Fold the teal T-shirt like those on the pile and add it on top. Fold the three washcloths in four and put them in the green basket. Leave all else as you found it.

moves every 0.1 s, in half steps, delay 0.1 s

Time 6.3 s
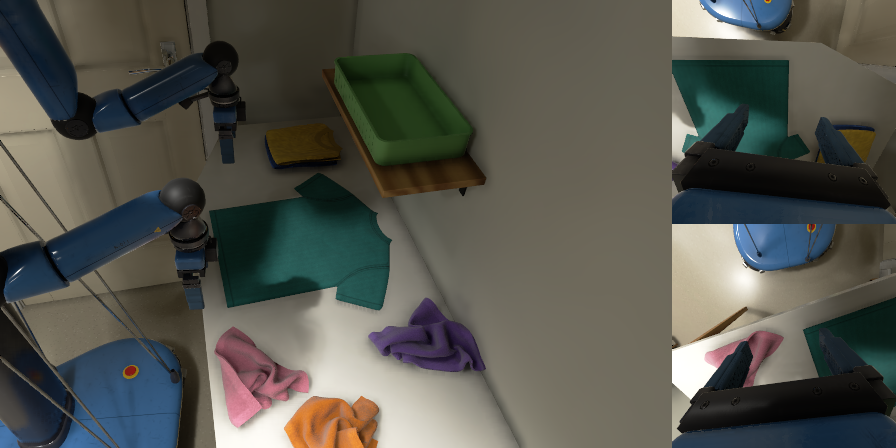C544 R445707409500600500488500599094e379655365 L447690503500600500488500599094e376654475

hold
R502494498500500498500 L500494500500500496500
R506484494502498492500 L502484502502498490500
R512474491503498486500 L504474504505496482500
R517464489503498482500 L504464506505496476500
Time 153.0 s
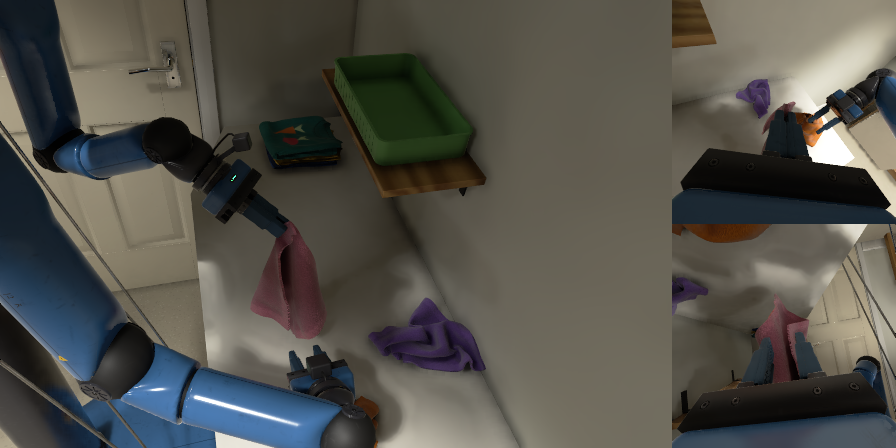C544 R498697369471551581406500466032e438653336 L489654400581553474470500405004e377655449

R483500523502492500500
R491500512
R498500502500498500497
R500500500500500500497
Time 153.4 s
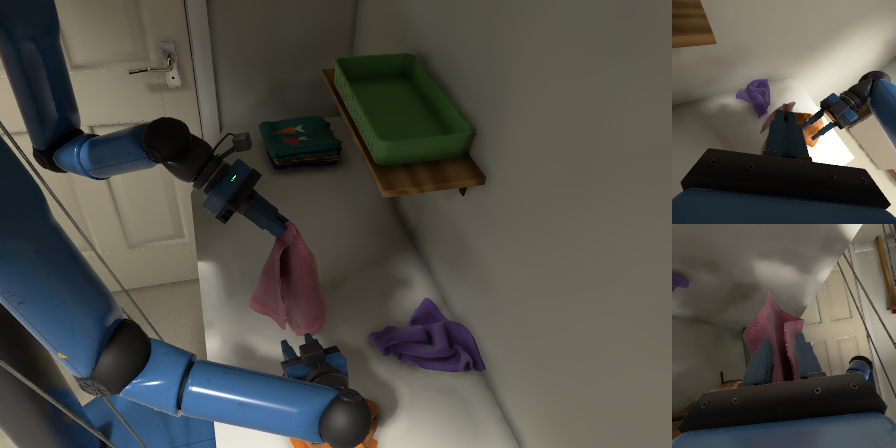C544 R496697372468550580407500463032e437654337 L489654400581553474470500405004e377655449

hold
hold
hold
hold
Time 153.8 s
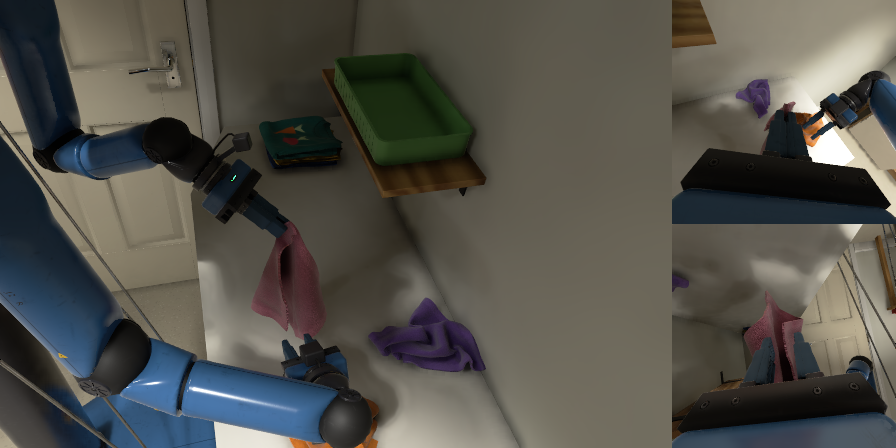C544 R496697372468550580407500463029e437654337 L489654400581553474470500405004e377655449

hold
hold
hold
hold
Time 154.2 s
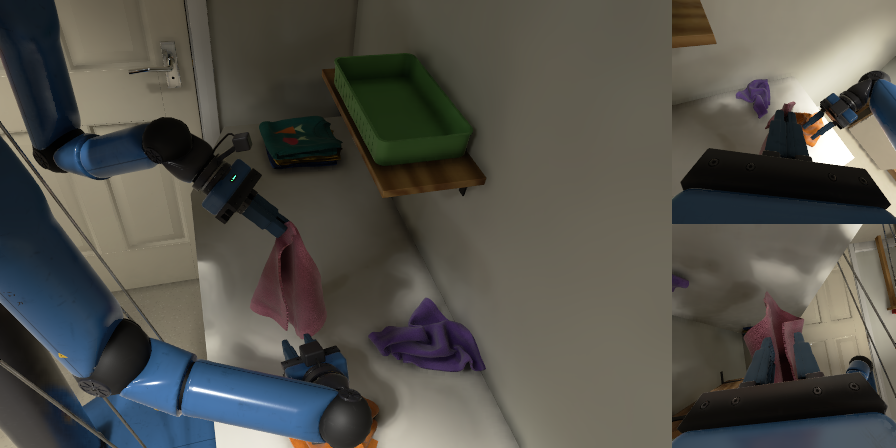C544 R496697372468550580407500463029e437654337 L489654400581553474470500405004e377655449

hold
hold
hold
hold
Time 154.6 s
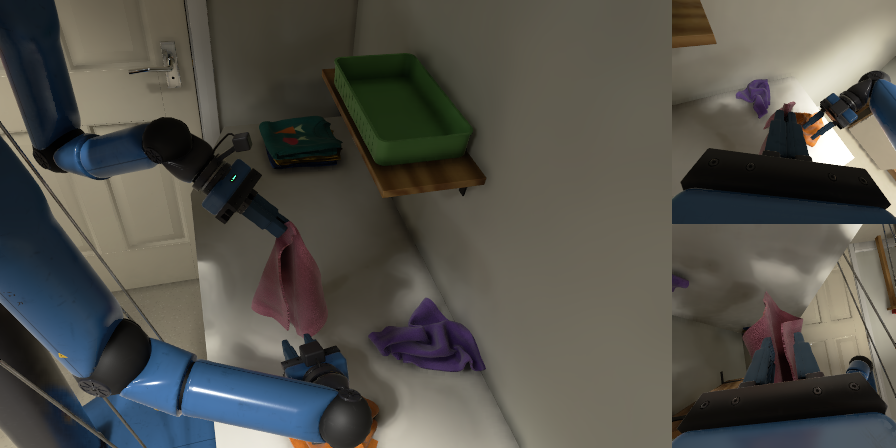C544 R496697372468550580407500463029e437654337 L489654400581553474470500405004e377655449

hold
hold
hold
hold
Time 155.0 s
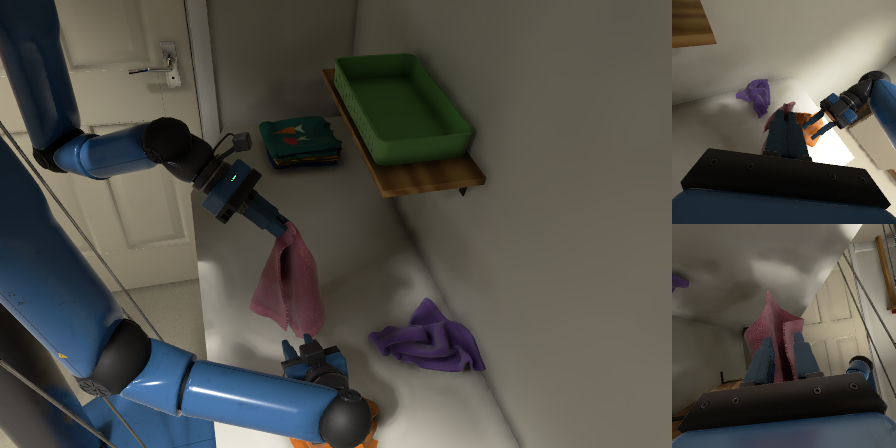C544 R496697372468550580407500463029e437654337 L489654400581553474470500405004e377655449

hold
hold
hold
hold
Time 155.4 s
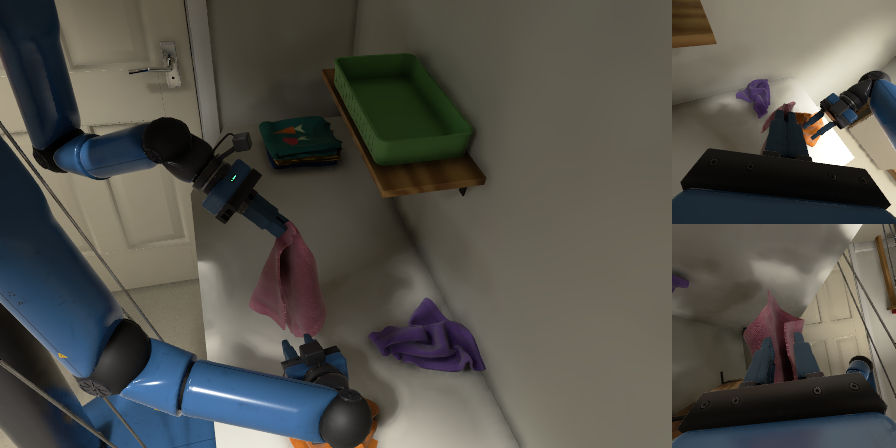C544 R496697372468550580407500463029e437654337 L489654400581553474470500405004e377655449

hold
hold
hold
hold
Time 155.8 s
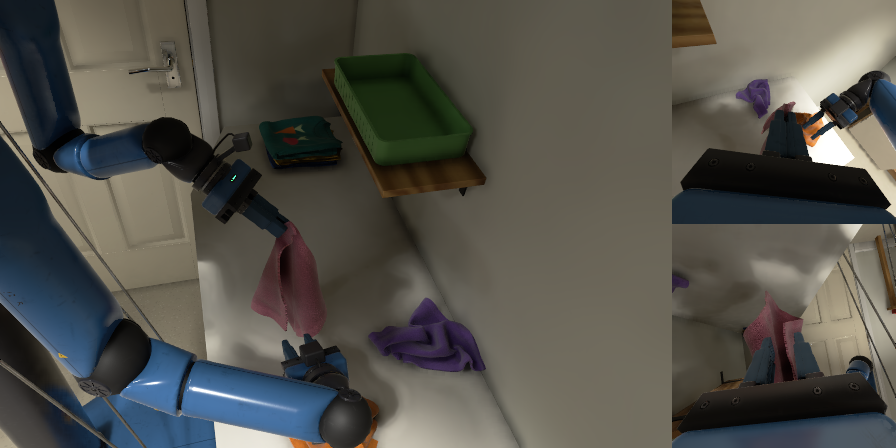C544 R496697372468550580407500463029e437654337 L489654400581553474470500405004e377655449

hold
hold
hold
hold
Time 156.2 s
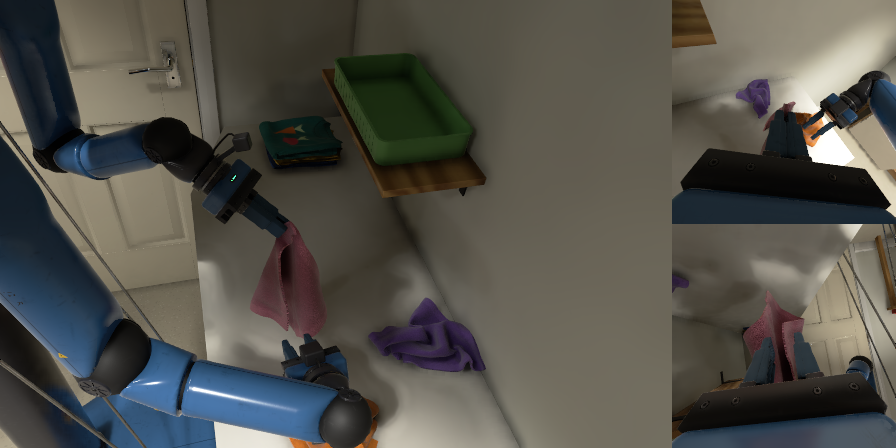C544 R496697372468550580407500463029e437654337 L489654400581553474470500405004e377655449

hold
hold
hold
hold
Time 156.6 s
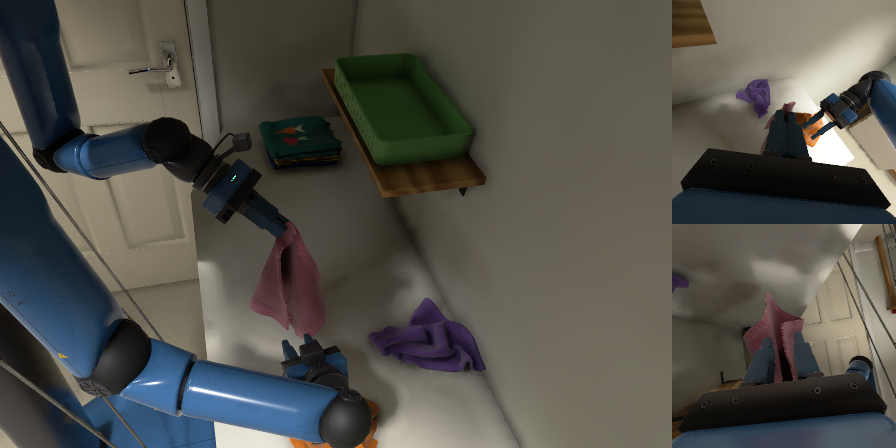C544 R496697372468550580407500463029e437654337 L489654400581553474470500405004e377655449

hold
hold
hold
hold
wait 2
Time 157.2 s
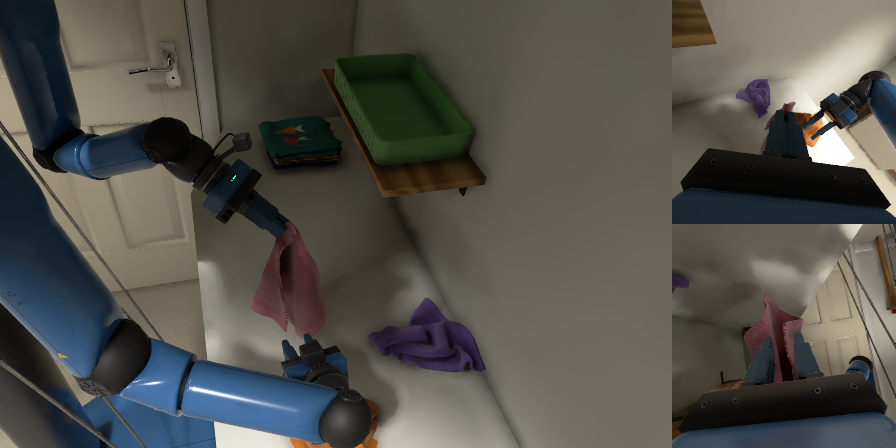C544 R496697372468550580407500463029e437654337 L489654400581553474470500405004e377655449

hold
hold
hold
hold
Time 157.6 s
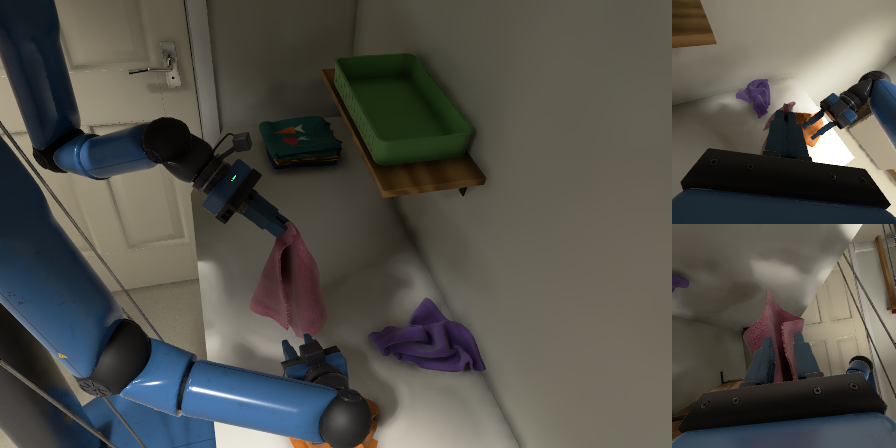C544 R496697372468550580407500463029e437654337 L489654400581553474470500405004e377655449

hold
hold
hold
hold
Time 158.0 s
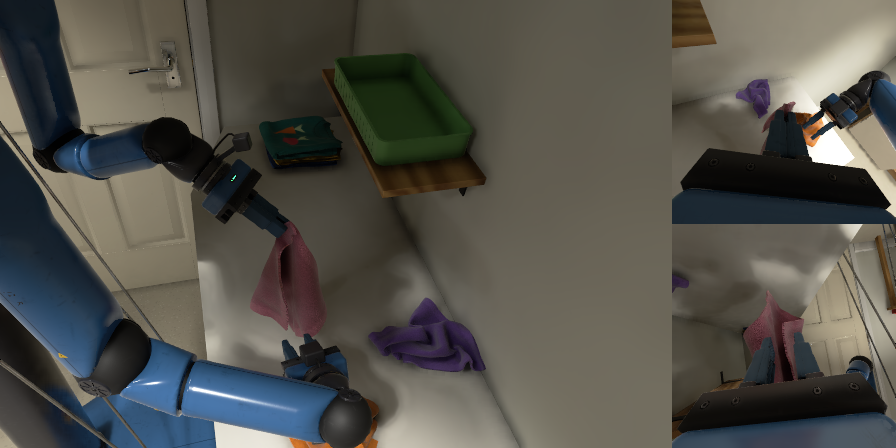C544 R496697372468550580407500463029e437654337 L489654400581553474470500405004e377655449

hold
hold
hold
hold
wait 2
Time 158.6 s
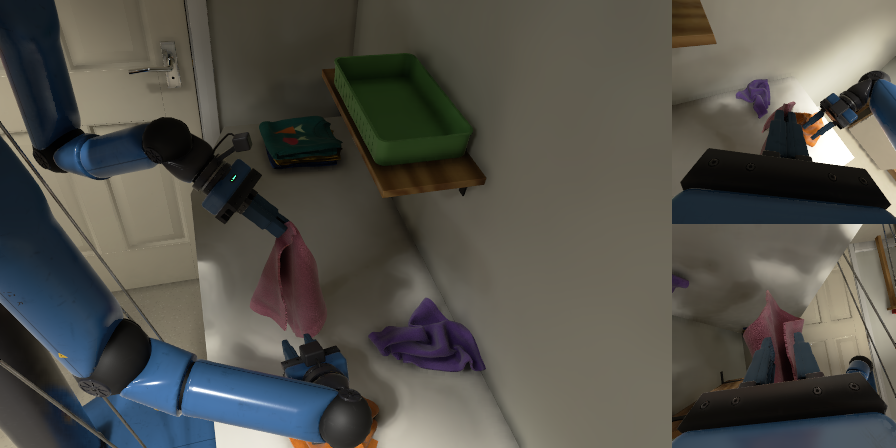C544 R496697372468550580407500463029e437654337 L489654400581553474470500405004e377655449

hold
hold
hold
hold
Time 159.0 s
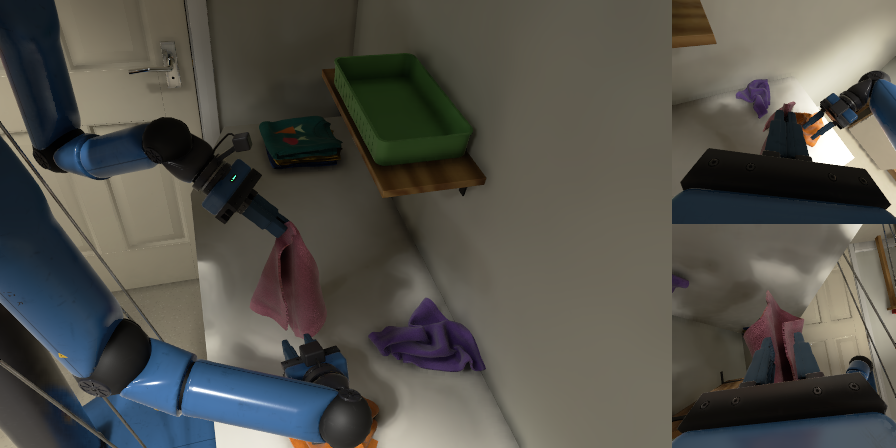C544 R496697372468550580407500463029e437654337 L489654400581553474470500405004e377655449

hold
hold
hold
hold
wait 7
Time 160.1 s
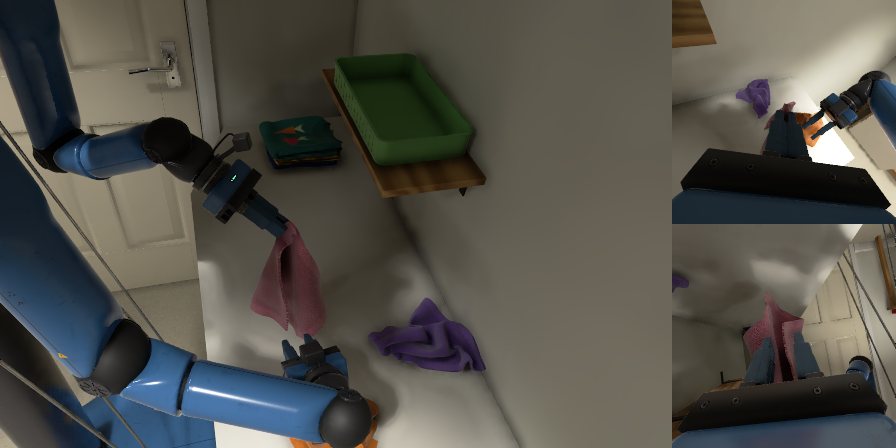C544 R496697372468550580407500463029e437654337 L489654400581553474470500405004e377655449

hold
hold
hold
hold
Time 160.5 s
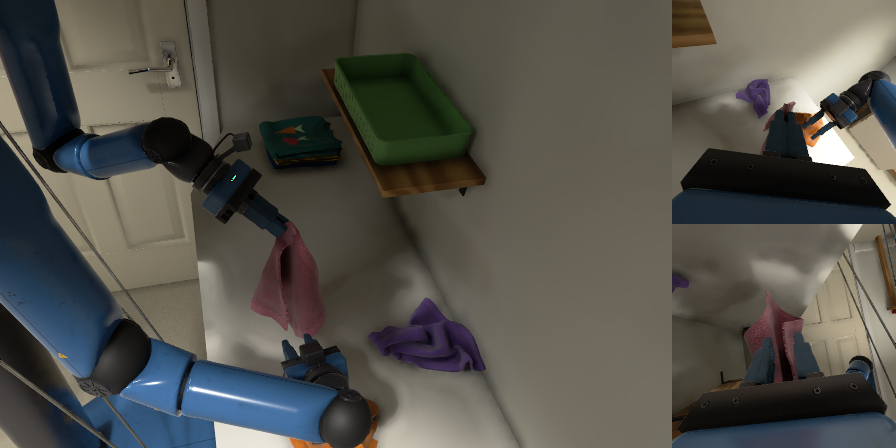C544 R496697372468550580407500463029e437654337 L489654400581553474470500405004e377655449

hold
hold
hold
hold
R498500506502500500500
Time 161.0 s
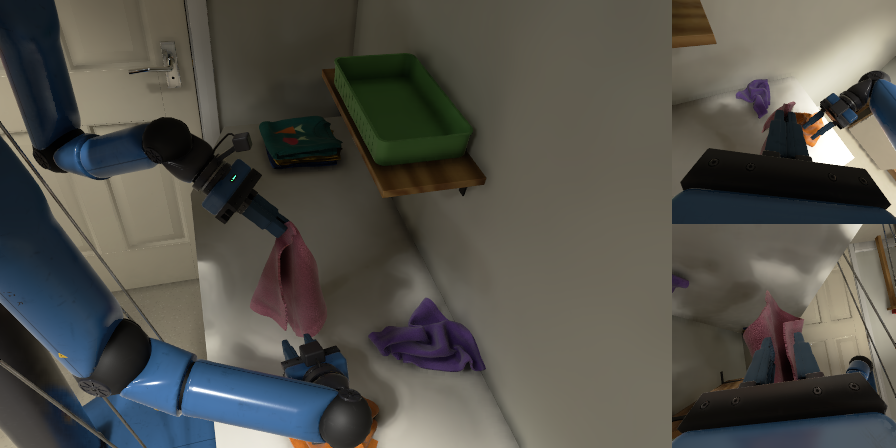C544 R496697372468550580407500463029e437654337 L489654400581553474470500405004e377655449

R493504512506500502500
R489508520508500504500
R489508527510502504500
R487510529512502503500
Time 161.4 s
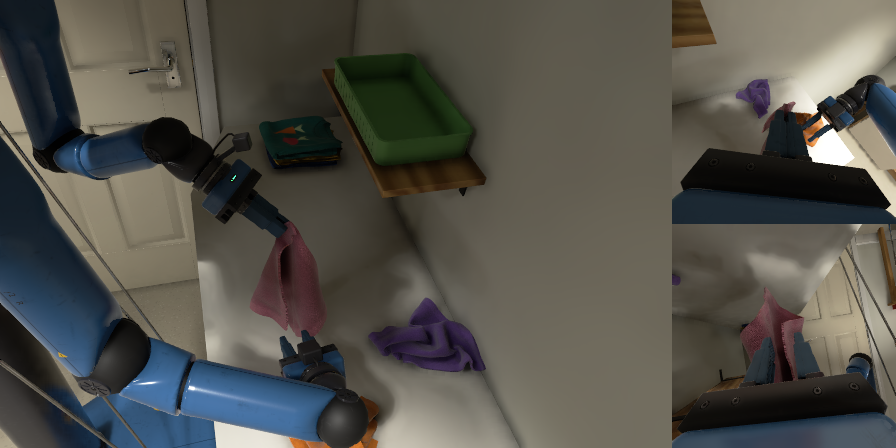C544 R494699377467545583407500463029e436654338 L489654400581553474470500405004e377655449

R487510527512502503500
R489508527510500504500
R489508529510500504500
R489510529510502502500
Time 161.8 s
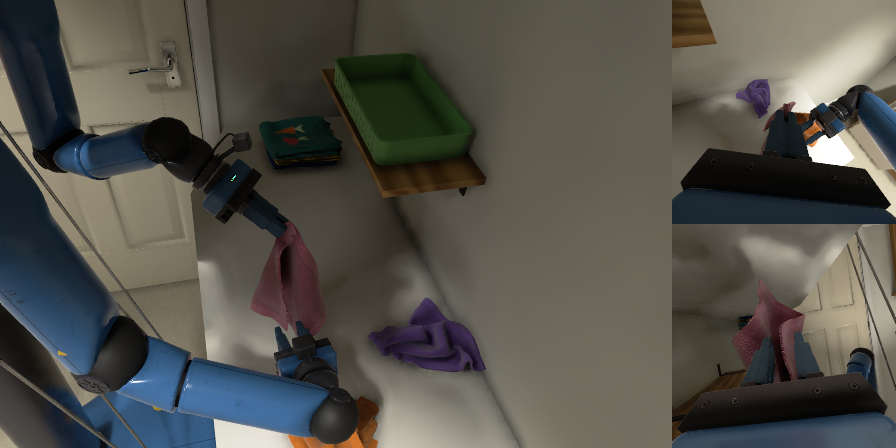C544 R491701384466536587407500464029e436654339 L489654400581553474470500405004e377655449

R489510527508502502500
R489510527504500502500
R489510527502500502500
R489510529
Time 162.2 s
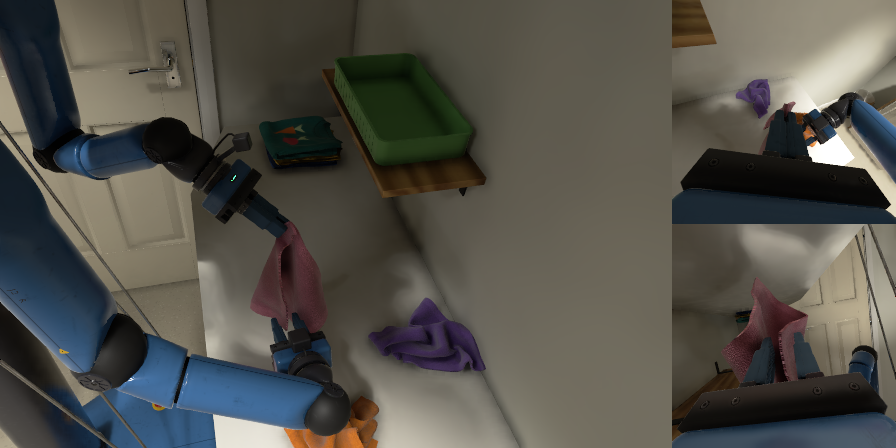C544 R489703389466533588407500464029e435654340 L489654400581553474470500405004e377655449

R489508527502500500500
R491506522504500500500
R493506516
hold
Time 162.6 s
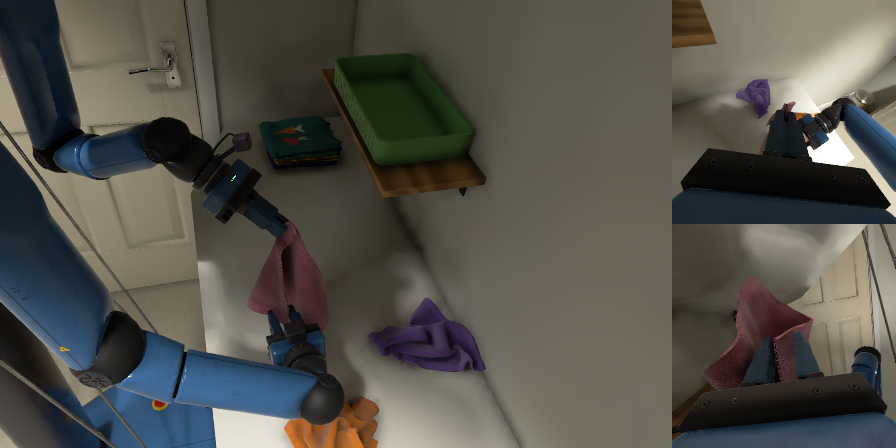C544 R487705395466531589407500464029e434654341 L489654400581553474470500405004e377655449

R500500502500500500497
hold
hold
hold
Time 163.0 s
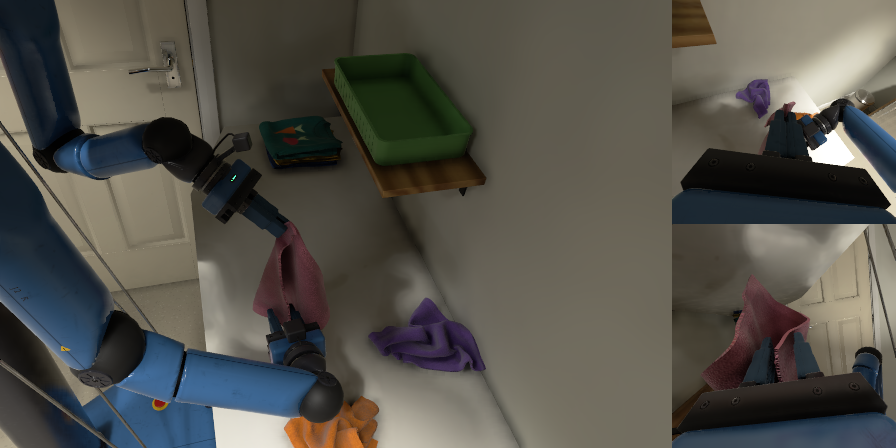C544 R487705395466531589407500464029e434654341 L489654400581553474470500405004e377655449

hold
hold
hold
hold
